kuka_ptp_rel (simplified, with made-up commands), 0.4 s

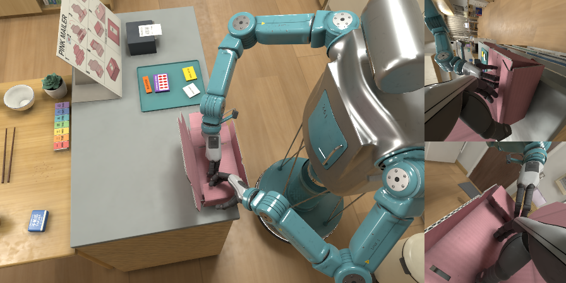R joints 82 29 -95 91 86 -41 -29, 497 -29 838, 13 -1 -99, 8 100 0, 80, tips 15 -1 124, 21 94 125, 4 94 125. L joints 31 37 -35 121 44 -57 -56, 504 116 897, 70 0 -72, 0 100 0, 61, tips 15 -10 124, 22 -87 126, 4 -84 125. Torso joints 285. Base. Camera 612 421 1907, -11 -44 -89, -98 18 4

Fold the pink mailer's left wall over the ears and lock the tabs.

R: PTP_REL {A1 0.01, A2 0.01, A3 -0.01, A4 0.04, A5 -0.03, A6 0.00, A7 0.05}
R: GRIP(77.1)
L: PTP_REL {A1 -0.17, A2 -0.85, A3 -1.16, A4 -3.15, A5 0.58, A6 1.38, A7 -1.25}
L: GRIP(60.7)
L: SET_index({index_x -0.7, index_y -1.1, index_z -0.2})
